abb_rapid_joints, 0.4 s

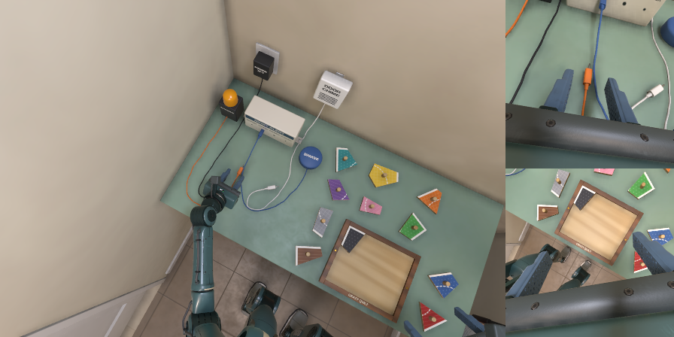R joints 65 46 -52 139 -103 95 36, 347 -102 335, 28 33 -90, 75 -67 -1, 110. L joints -14 12 39 96 51 -47 137, 399 506 54, 81 9 -59, 11 -99 0, 44. Torso joints 484. Base. Camera 260 324 1044, 19 14 -97, 57 -82 -1
T_ROB_R: MoveAbsJ [64.8,45.8,-52.2,139.4,-103.2,94.6,36.0], vmax, fine, tool0;
T_ROB_R: g_MoveTo 110.0;
T_ROB_L: MoveAbsJ [-13.9,11.8,39.1,96.1,51.5,-47.4,137.2], vmax, fine, tool0;
T_ROB_L: g_MoveTo 43.8;
Set_torso [484.0];
Set_base [0.0,0.0,0.0];

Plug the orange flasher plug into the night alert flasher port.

T_ROB_L: MoveAbsJ [-13.9,11.6,38.6,92.4,54.0,-44.7,133.3], vmax, fine, tool0;
T_ROB_L: g_MoveTo 20.8;
Set_base [0.1,0.1,0.0];
